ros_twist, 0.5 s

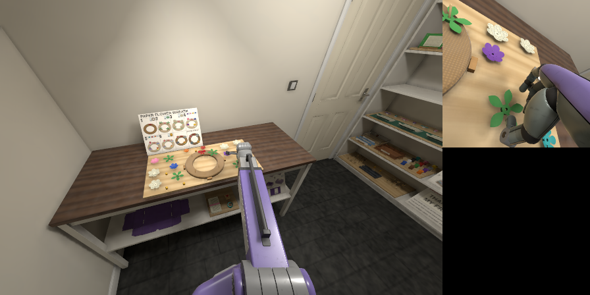R 650 -247 47, 0 1 -100, 86 -51 0, 25, tips 16 17 107, 16 79 105, 6 36 86, -9 32 78, -18 32 70. Base. Camera 35 137 735, 72 -30 -62, -38 -92 0

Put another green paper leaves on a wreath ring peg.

twist: {linear: {x: -0.011, y: -0.009, z: -0.001}, angular: {x: 0.00, y: 0.00, z: -0.01}}
gripper: {position: 0.025}
thumb: {thumb_x: 0.000, thumb_y: 0.000, thumb_z: 0.000}
index: {index_x: 0.000, index_y: 0.000, index_z: 0.000}
middle: {middle_x: 0.000, middle_y: 0.000, middle_z: 0.000}
ring: {ring_x: 0.000, ring_y: 0.000, ring_z: 0.000}
little: {little_x: 0.000, little_y: 0.000, little_z: 0.000}
cmd_vel: {linear: {x: 0.000, y: 0.000}, angular: {z: 0.000}}
